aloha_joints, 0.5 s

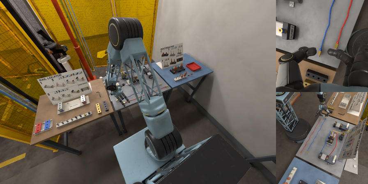R joints 3 41 14 120 108 -27 68, 664 15 93, 21 -26 -94, -97 -15 -17, 32, tips 0 -28 158, 30 123 159, 0 27 160, -30 125 157. Torso joints 632. Camera 7 166 929, 56 -31 -77, -49 -87 0
[0.051, 0.723, 0.248, 2.090, 1.881, -0.472, 1.182, 0.21, 0.000, -0.028, 0.158, 0.030, 0.123, 0.159, 0.000, 0.027, 0.160, -0.030, 0.125, 0.157, 0.632]

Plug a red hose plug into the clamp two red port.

[0.374, 0.802, 0.469, 2.082, 2.266, -0.479, 0.831, 0.21, 0.000, -0.029, 0.158, 0.030, 0.125, 0.157, 0.000, 0.027, 0.160, -0.030, 0.125, 0.157, 0.632]
